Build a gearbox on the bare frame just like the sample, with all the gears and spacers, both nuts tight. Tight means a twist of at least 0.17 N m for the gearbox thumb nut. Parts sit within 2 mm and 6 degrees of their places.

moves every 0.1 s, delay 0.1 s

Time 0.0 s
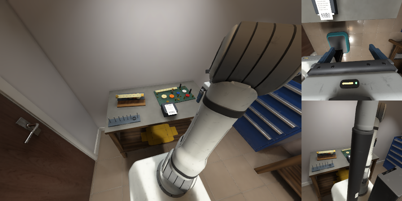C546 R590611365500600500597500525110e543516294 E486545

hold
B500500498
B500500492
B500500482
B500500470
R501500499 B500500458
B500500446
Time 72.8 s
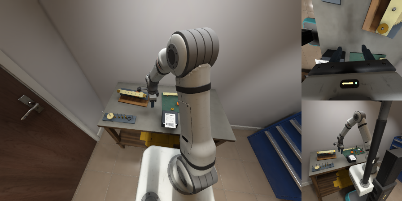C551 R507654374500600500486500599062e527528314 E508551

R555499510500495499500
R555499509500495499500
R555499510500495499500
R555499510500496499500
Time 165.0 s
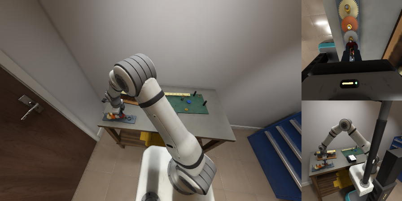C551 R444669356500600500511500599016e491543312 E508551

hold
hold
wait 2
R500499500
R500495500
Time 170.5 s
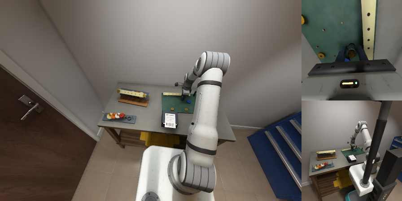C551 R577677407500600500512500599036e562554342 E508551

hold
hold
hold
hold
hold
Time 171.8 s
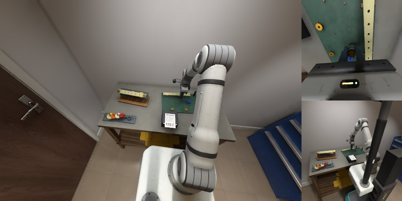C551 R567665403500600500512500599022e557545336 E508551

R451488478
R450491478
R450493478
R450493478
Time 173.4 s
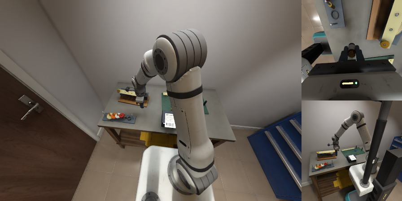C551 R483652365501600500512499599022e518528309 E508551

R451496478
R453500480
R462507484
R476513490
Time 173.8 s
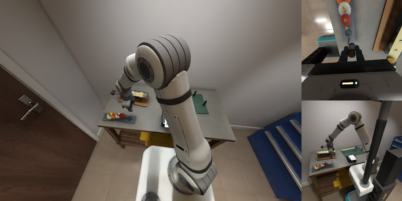C551 R463651357501600500511499599022e508529305 E508551

R489514495
R496511498
R499506499
R500503500
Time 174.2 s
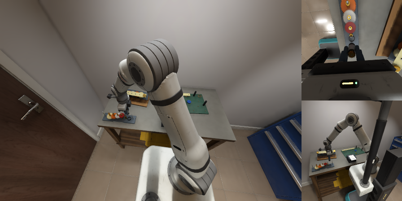C551 R458656354500600500511500599022e503532306 E508551

hold
hold
R501500500
hold
hold
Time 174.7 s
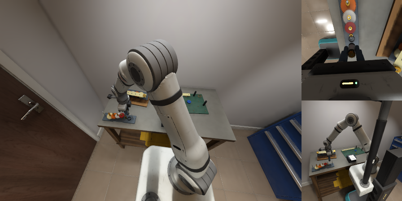C551 R458657355500600500511500599022e503532307 E508551

R499505500
R499512499
R499522500
R500527500
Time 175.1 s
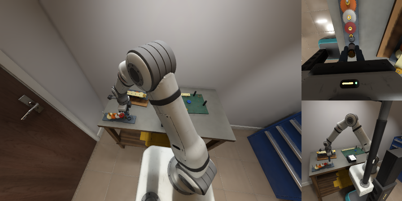C551 R458659354500600500511500599022e502533308 E508551

R500526500
R500521500
R500514499
R500509500
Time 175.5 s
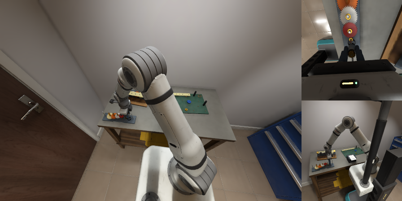C551 R458670354500600500511500599022e497538312 E508551

R500504500
hold
hold
R500500500
hold
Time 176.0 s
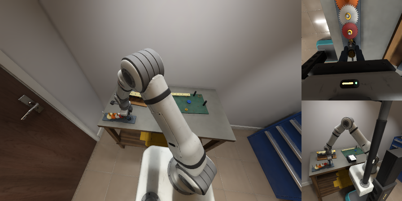C551 R458672354500600500511500599022e496540313 E508551

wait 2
R500502500
R500504500
R500505500
R500504500
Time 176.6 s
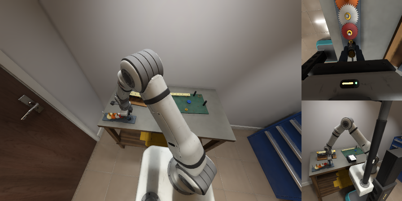C551 R458674355500600500511500599022e496540314 E508551

R500504500
R500503500
R500502500
hold
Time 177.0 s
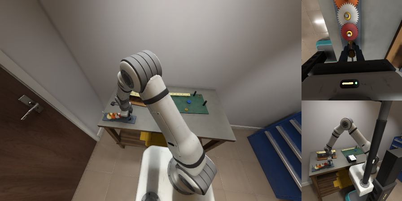C551 R458675355500600500511500599022e495542315 E508551

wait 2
R500500500
R500502500
R500503500
R500502500
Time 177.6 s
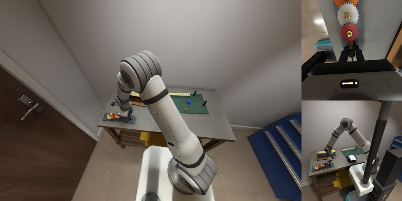C551 R458676355500600500511500599022e495542315 E508551

R500501500
hold
hold
R500500500500500500528
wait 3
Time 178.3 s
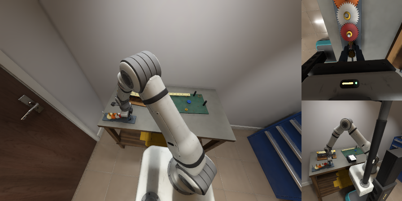C551 R458676355500600500511500599024e495542315 E508551

hold
hold
hold
hold
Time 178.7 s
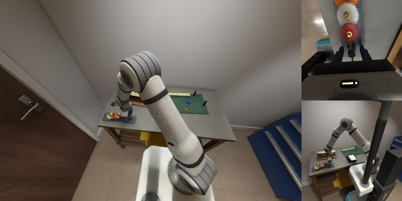C551 R458676355500600500511500599050e495542315 E508551

hold
R500499500
R500495500
R500489500
R500478499
R500465500
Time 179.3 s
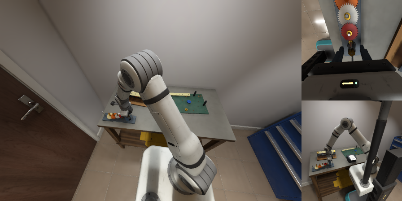C551 R458673355500600500511500599050e496541314 E508551

R508458503
R522459507
R537470512499499500500
R547484515
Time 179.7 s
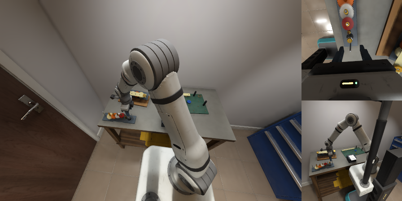C551 R464657357500600500511500599050e504532308 E508551

R552495517500499500500
R553500518
R554503517500499499500
R554504517500499499500
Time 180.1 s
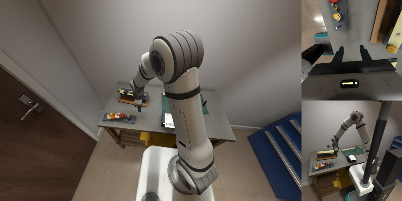C551 R485655364499600500510500600050e516528309 E508551

R554504518500498500500
R554504518
R554504518501499499500
R553504517501499499500
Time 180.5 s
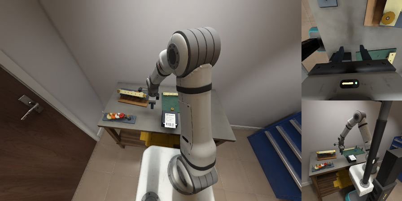C551 R508657371499600499508501600050e526528313 E508551

R554503517
R554503518500499499500
R554504518500498499500
R553504517
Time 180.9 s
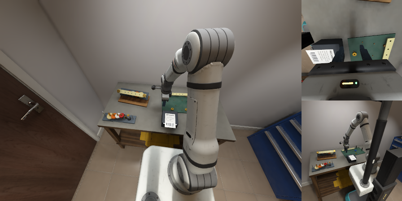C551 R531658378500600500506500600050e536529318 E508551

R554504518500499500500
R554504518500499500500
R554504518500499499500
R553503517501499499500
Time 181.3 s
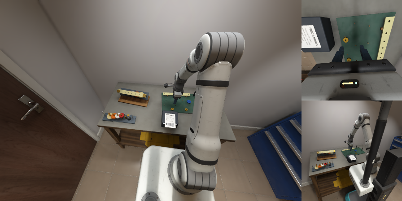C551 R553660386499600499504501600050e547532323 E508551

R553504517501499499500
R554504518500499499500
R552507518500499500500
R549512516500499500500
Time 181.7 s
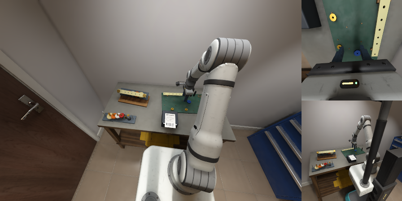C551 R576661393500600500503500600050e559537328 E508551

R538518512
R523521507
R509518503
R502512501
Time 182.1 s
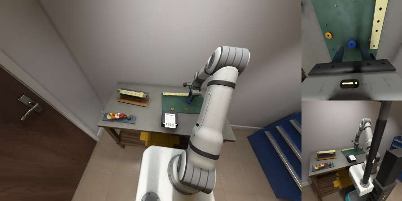C551 R590669397499600499502501600050e568546334 E508551

R500506500
R500504500
hold
hold
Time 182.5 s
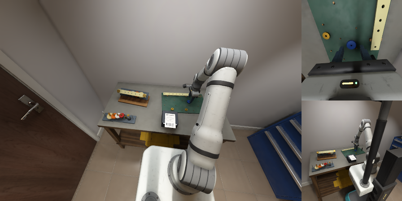C551 R590672398500600500502500600050e569548335 E508551

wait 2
R500505499
R500510499
R500516499
R500517500
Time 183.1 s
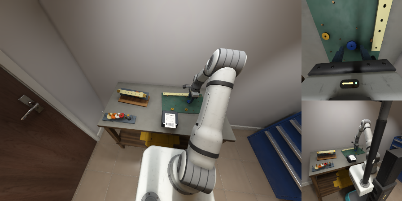C551 R590674397500600500502500600050e569549336 E508551

R500514499
R500508500
hold
R500501500
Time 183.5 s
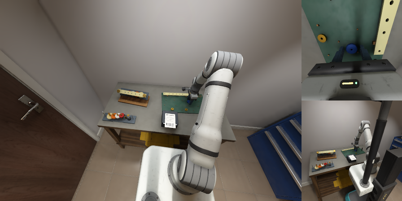C551 R590680397500600500502500600050e570552339 E508551

hold
hold
R500500500500499500460
R500500500500499500460
R500500500500500500460
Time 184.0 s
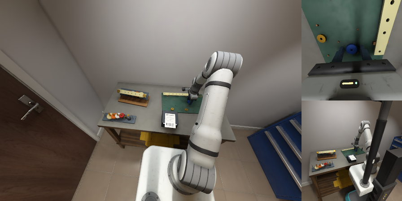C551 R590680397500600500502500600049e570552339 E508551

R500499500500500500460
hold
hold
R500498499
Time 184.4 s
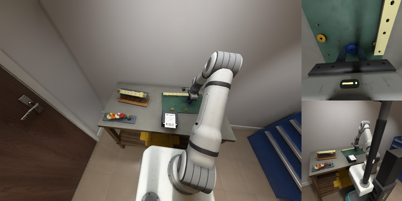C551 R590680397500600500501500600033e570552339 E508551

R500495499
R497487499
R493477498
R481471495500501500500
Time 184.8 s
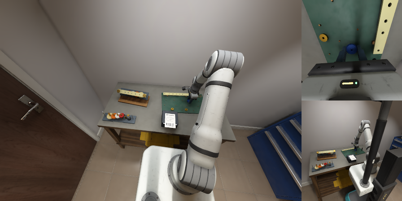C551 R589676397500600500501500600033e569551338 E508551

R466472489
R454478486500501500500
R449485484500501500500
R447491484
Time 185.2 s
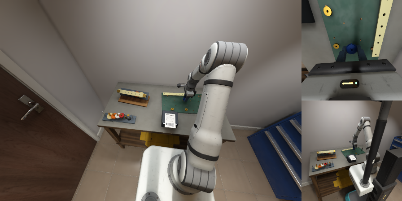C551 R574666393500600500503500600033e561541331 E508551

R446493484
R446493483500501501500
R447493483500502501500
R447493484
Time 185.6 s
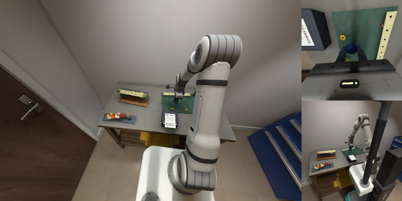C551 R552663386500600500504500600033e549535326 E508551

R446494484499501500500
R446494483499501500500
R447493483
R447493484500501501500
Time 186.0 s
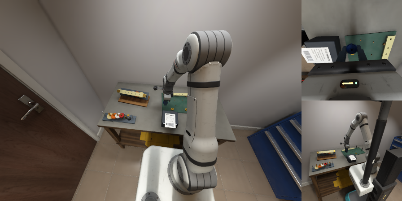C551 R529660379501600500506500600033e538531321 E508551

R446493484500502501500
R446494484
R447494484
R447494484500501500500
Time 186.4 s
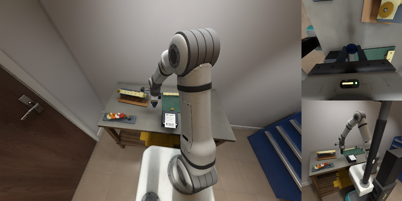C551 R507658372500600500507500600033e527529315 E508551

R446493484
R446493484500501501500
R447493484499501501500
R447494484499501501500
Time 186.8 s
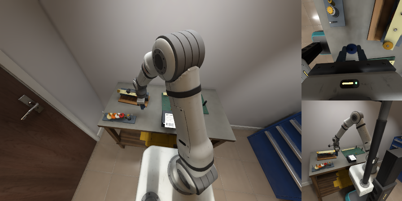C551 R484655365500600500509500600033e517528311 E508551

R446494484500501500500
R447496484500501500500
R449500485500501501500
R459507488
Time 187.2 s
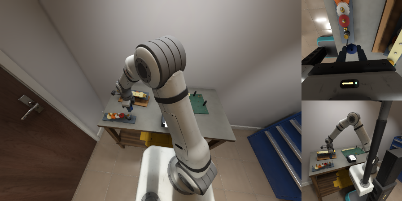C551 R462653358501600500511500599033e507530307 E508551

R473513492
R487515496
R496511499
R499507500
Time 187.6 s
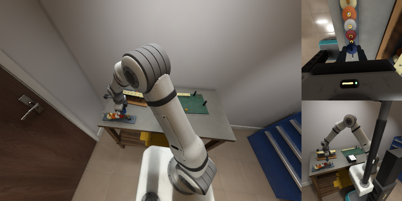C551 R452658355500600500511500599033e499535308 E508551

hold
R500501500
hold
R501500500
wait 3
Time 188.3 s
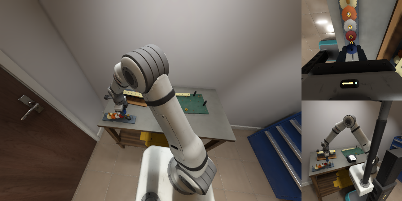C551 R452659355500600500511500599033e498536308 E508551

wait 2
R500502500
R500504500
R500505500
R500505499
R500504499
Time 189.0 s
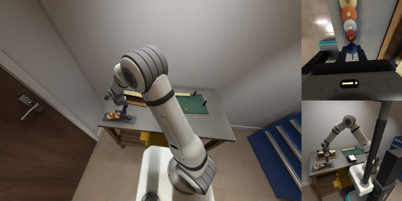C551 R452661355500600500511500599033e498536309 E508551

R500504500
hold
hold
hold
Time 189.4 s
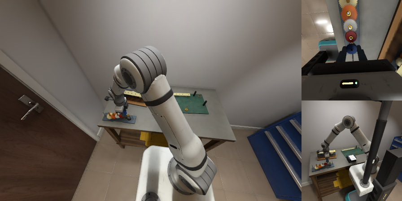C551 R452662355500600500511500599033e497537310 E508551

R500504500
R500510500
R500514500
R500515500
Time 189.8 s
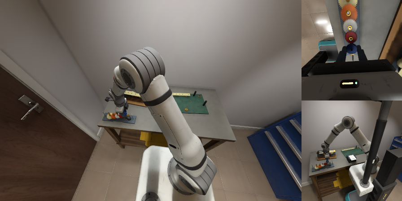C551 R452665355500600500511500599033e497538310 E508551

R500512500
R500507500
R500503500
hold
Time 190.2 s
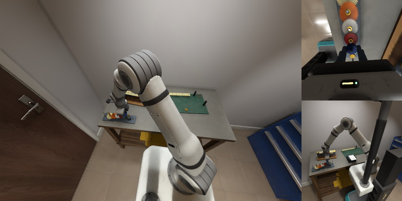C551 R451669355500600500511500599033e495540312 E508551

hold
R500501500500501500510
hold
hold
hold
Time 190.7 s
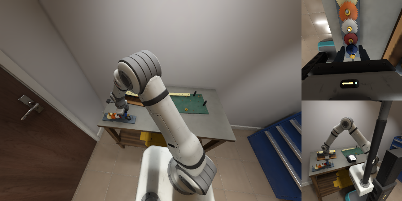C551 R452669355500600500512500599043e495540312 E508551

R500496500
R500490500
R505482502
R514473505
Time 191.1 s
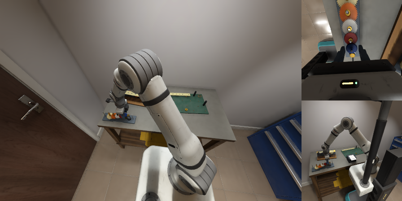C551 R452667355500600500512500599043e495540312 E508551

R527471511
R540477516
R548487519
R551494521
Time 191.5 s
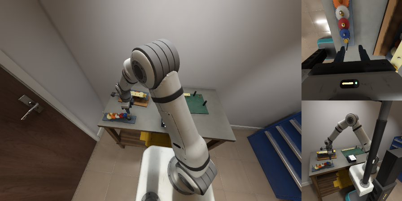C551 R465657361499600500512500599043e504533310 E508551

R552497521
R551498521
R552499520
R552499521
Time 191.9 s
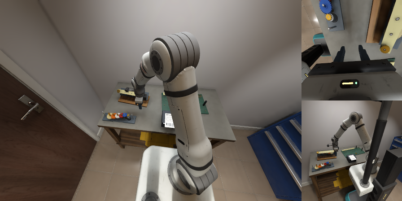C551 R486655369499600500512500599043e516530312 E508551

R552498521500501499500
R551498521
R551498521
R551499521
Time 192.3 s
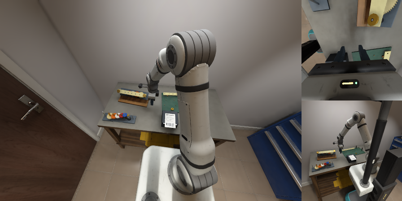C551 R508655378500600500512500599043e526529316 E508551

R552499521
R551498521
R551498521
R551499521
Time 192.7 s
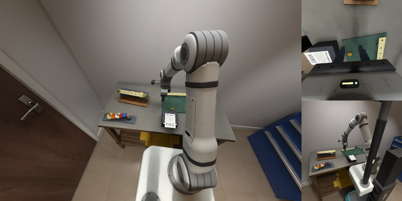C551 R530654387500600500512500599043e536531320 E508551

R552499521500501500500
R552499520
R552498521
R551498521
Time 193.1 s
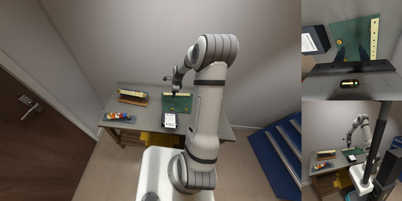C551 R551654396499600499513501599043e546534325 E508551

R551499521
R551499521501501499500
R552498521
R552498521
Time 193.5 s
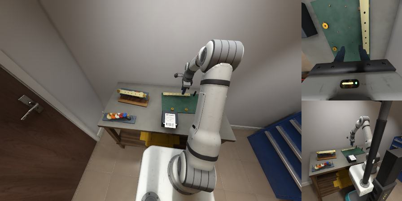C551 R573653405500600500514500599043e557539330 E508551

R552499521
R551500521
R549503520
R547508519
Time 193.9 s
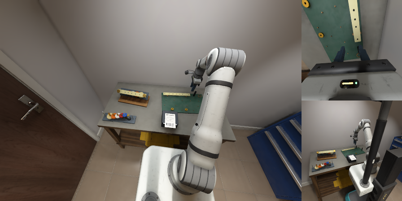C551 R595653413500600500514500599043e568548336 E508551

R537514515
R521519508
R508517503
R501511501
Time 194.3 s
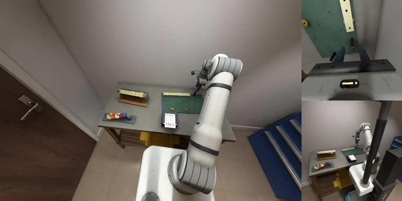C551 R608659418500600500514500599043e576559341 E508551

R500506500
hold
R500501500
hold
